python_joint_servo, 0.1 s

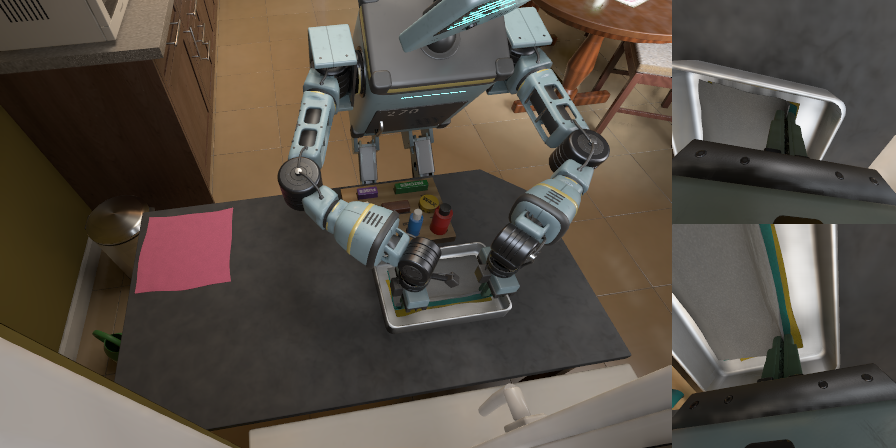R joints 112 25 -86 75 -100 87 -39, 609 -149 34, 0 -1 -100, 100 -1 0, 3. L joints 113 12 -87 67 79 -86 -35, 608 57 33, 1 0 -100, 100 -1 1, 3. Torso joints 295. Base. Camera 978 -366 925, -58 8 -81, 15 99 -1
right.servo_j([1.963, 0.431, -1.504, 1.309, -1.748, 1.513, -0.686])
right.gripper.move(0.003)
left.servo_j([1.972, 0.209, -1.522, 1.176, 1.381, -1.501, -0.608])
left.gripper.move(0.003)
torso.move(0.295)
base.move(0.000, 0.000, 0.000)

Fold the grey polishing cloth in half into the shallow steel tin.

right.servo_j([1.958, 0.415, -1.507, 1.273, -1.752, 1.503, -0.706])
left.servo_j([1.968, 0.196, -1.522, 1.140, 1.377, -1.493, -0.629])
